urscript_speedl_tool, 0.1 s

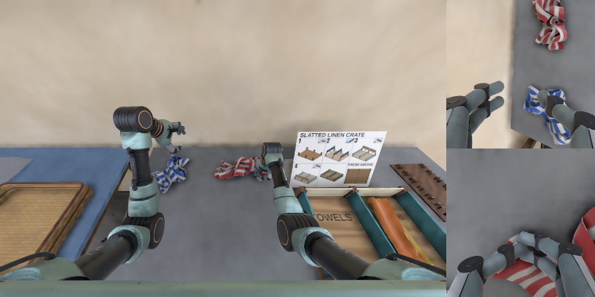R 205 717 428, -2 100 1, -83 -2 56, 0, tips 0 -1 137, 12 5 142, -12 4 141. L -178 435 440, 24 82 51, 0 53 -85, 44, tips 0 31 146, 12 -30 147, -12 -30 147. Base. Head 0 48. Camera 732, 0 74 67, 100 0 0

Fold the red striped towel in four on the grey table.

speedl(in_tool([-0.012, -0.005, 0.000, 0.00, 0.00, 0.00]), a=5) # right
rq_move(213) # right
set_thumb([0.000, -0.034, 0.008]) # right
set_index([0.000, 0.000, 0.000]) # right
set_middle([0.000, 0.025, 0.006]) # right
speedl(in_tool([0.000, 0.000, 0.000, 0.00, 0.00, 0.00]), a=5) # left
rq_move(165) # left
set_thumb([0.000, 0.000, 0.000]) # left
set_index([0.000, 0.000, 0.000]) # left
set_middle([0.000, 0.000, 0.000]) # left
set_base([0.000, 0.000, 0.00])
set_head([0.00, 0.00])
